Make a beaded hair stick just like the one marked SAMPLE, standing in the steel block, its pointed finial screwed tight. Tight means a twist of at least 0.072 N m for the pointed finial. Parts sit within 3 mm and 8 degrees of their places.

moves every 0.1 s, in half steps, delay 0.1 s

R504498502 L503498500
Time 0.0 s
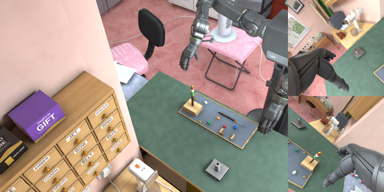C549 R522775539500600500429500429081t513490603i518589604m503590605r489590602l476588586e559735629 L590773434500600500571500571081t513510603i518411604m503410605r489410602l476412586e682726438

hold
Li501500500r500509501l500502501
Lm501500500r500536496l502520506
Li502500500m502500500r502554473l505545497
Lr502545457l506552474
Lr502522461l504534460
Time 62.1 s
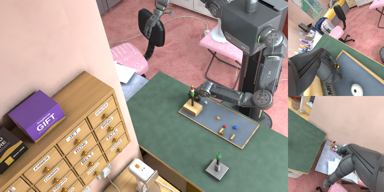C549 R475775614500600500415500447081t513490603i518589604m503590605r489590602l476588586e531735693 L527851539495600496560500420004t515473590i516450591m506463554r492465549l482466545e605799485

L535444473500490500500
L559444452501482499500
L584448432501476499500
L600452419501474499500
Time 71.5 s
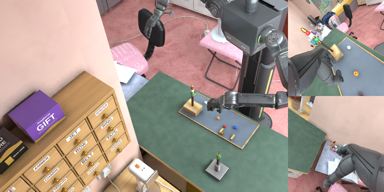C549 R476775614500600500415500447081t513490603i518589604m503590605r489590602l476588586e531735693 L547830501500600500570500429014t514479591i515442592m506464562r492466555l482467550e636780472

L468552629500536500500
L470554619500536500500
L475550598501530501500
L482544569501524501500e448530521
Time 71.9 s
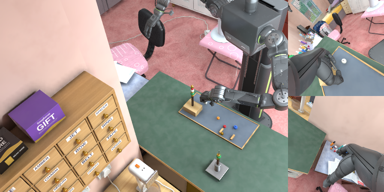C549 R476775614500600500415500447081t513490603i518589604m503590605r489590602l476588586e531735693 L542839522501600500554499416014t514479591i515442592m506464562r492466555l482467550e623790476

L492532541501516501500
L498520521
hold
L501504504500502500500
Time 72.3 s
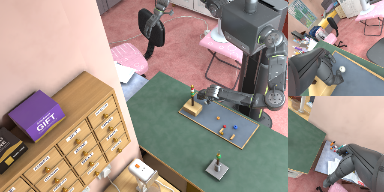C549 R476775614500600500415500447081t513490603i518589604m503590605r489590602l476588586e532735693 L540845530500600500546500411014t514479591i515442592m506464562r492466555l482467550e616794479

hold
hold
hold
hold
hold
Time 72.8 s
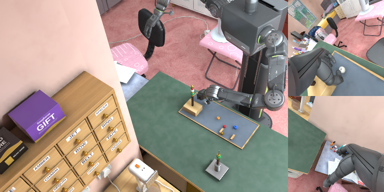C549 R476775614500600500415500447081t513490603i518589604m503590605r489590602l476588586e532735693 L540845530500600500545500411014t514479591i515442592m506464562r492466555l482467550e616794479

L503500497
hold
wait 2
L504516499
L504534499
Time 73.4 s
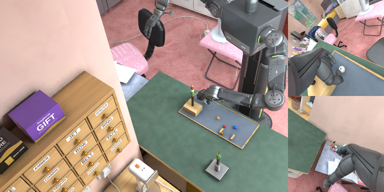C549 R476775614500600500415500447081t513490603i518589604m503590605r489590602l476588586e532735693 L540845530500600500545500411014t514479591i515442592m506464562r492466555l482467550e616794479

L504542499
L501538499
L503524500
L503512500
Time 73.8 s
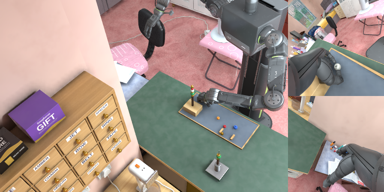C549 R476775614500600500415500447081t513490603i518589604m503590605r489590602l476588586e532735693 L540852529501600500545500411014t514479591i515442592m506464562r492466555l482467550e616796480

hold
Lt500497500i500503500
Lt500495500i500505500
Li500505500
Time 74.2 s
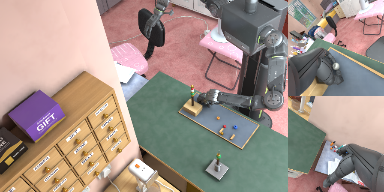C549 R476775614500600500415500447081t513490603i518589604m503590605r489590602l476588586e532735693 L540853529500600500545500411012t514478591i515444592m506464562r492466555l482467550e616797481

Li500505500
Lt500498500i501505500
Lt500501499i501502499
Lt500498498i501503498m500500498r500500498l500500498
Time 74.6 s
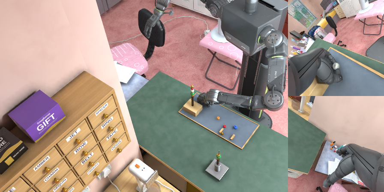C549 R476775614500600500415500447081t513490603i518589604m503590605r489590602l476588586e531735693 L540852529500600500545500411007t514475591i515448592m506464562r492466555l482467550e616797481

Lm500500497
Lt500495498i500504498r500500497l501500498
Lm500500497l501500498
Lt501496499m500500497r500500498
